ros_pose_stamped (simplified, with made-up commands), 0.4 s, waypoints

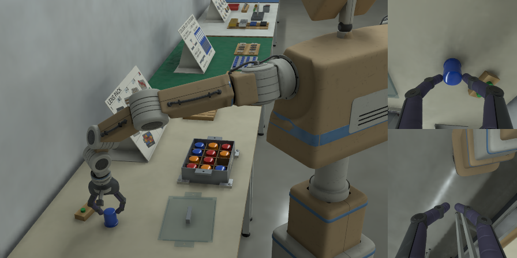R 249 -321 96, 0 1 -100, 21 98 1, 8, tips 0 -13 146, 0 12 146. L 329 638 53, 18 -10 -98, 45 89 0, 37, tips 0 28 146, 0 -26 147. Base. Camera -811 945 933, 78 -43 -46, -50 -86 -4
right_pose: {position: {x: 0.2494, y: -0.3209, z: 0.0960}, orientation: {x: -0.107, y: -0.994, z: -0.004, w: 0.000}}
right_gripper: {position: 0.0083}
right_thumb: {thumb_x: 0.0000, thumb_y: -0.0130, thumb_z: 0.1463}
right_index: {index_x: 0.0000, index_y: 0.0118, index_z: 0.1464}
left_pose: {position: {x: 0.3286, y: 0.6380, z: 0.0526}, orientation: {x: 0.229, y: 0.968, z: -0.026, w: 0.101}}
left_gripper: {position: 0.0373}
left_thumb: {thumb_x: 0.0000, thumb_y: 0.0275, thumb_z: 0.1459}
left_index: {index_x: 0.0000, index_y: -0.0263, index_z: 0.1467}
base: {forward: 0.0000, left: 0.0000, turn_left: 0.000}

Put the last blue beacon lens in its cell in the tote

right_pose: {position: {x: 0.2496, y: -0.3209, z: 0.0960}, orientation: {x: -0.107, y: -0.994, z: -0.004, w: 0.000}}
right_gripper: {position: 0.0085}
right_index: {index_x: 0.0000, index_y: 0.0116, index_z: 0.1465}
left_pose: {position: {x: 0.3287, y: 0.6380, z: 0.0615}, orientation: {x: 0.229, y: 0.968, z: -0.026, w: 0.101}}
left_gripper: {position: 0.0218}
left_thumb: {thumb_x: 0.0000, thumb_y: 0.0259, thumb_z: 0.1455}
left_index: {index_x: 0.0000, index_y: -0.0239, index_z: 0.1460}
